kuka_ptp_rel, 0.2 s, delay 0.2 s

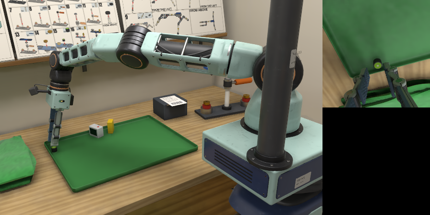R joints -41 81 -44 36 60 69 102, 639 406 55, 0 25 -97, -100 1 0, 33. Torso joints 438. Base. Camera -452 616 568, 79 -49 -36, -53 -85 -2

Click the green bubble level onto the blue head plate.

PTP_REL {A1 -0.42, A2 -0.05, A3 0.24, A4 1.21, A5 0.11, A6 -0.78, A7 -0.60}
